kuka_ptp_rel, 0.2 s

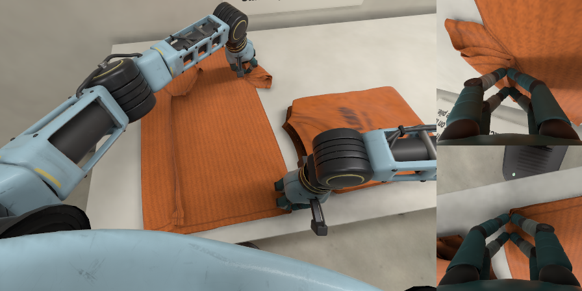R joints 107 46 -121 144 82 -70 -5, 276 -131 817, 0 0 -100, -20 98 0, 0, tips 19 -6 132, 19 10 131, -19 8 132, -19 -7 133. L joints 73 5 -67 43 58 -62 -43, 705 41 832, 45 -20 -87, -13 95 -28, 0, tips 18 3 132, 19 -12 133, -19 -5 132, -19 5 132. Torso joints 612. Base. Head 12 60. Camera 119 13 1295, 48 10 -87, 20 -98 0

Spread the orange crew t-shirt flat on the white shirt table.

L: PTP_REL {A1 0.10, A2 -0.52, A3 0.04, A4 -0.96, A5 0.07, A6 0.28, A7 -0.40}
